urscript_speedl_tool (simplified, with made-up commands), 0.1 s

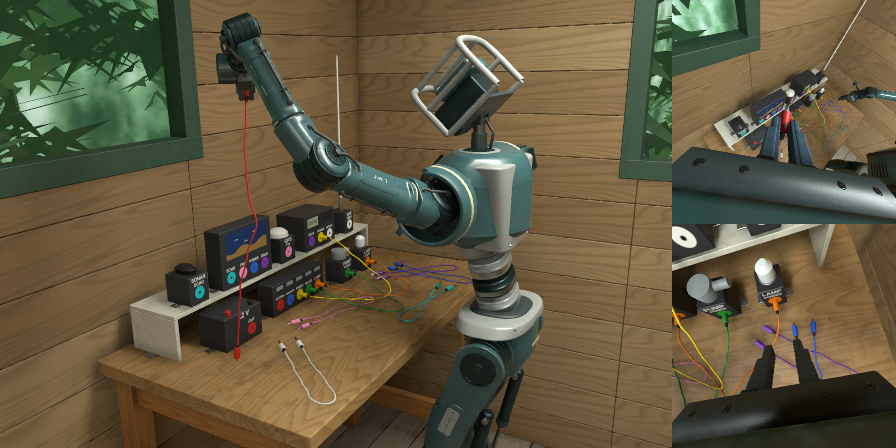R 213 578 2035, -42 86 27, 54 0 84, 27. L -203 66 1390, -11 59 80, 99 0 14, 12. Base. Camera 1559, -1 26 97, 100 3 0

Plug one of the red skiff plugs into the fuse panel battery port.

right: speedl(in_tool([0.000, 0.000, 0.000, 0.00, 0.00, 0.00]), a=5)
right: rq_move(193)
left: speedl(in_tool([-0.023, -0.063, -0.046, 0.06, -0.01, -0.02]), a=5)
left: rq_move(255)
set_base([0.000, 0.000, 0.00])
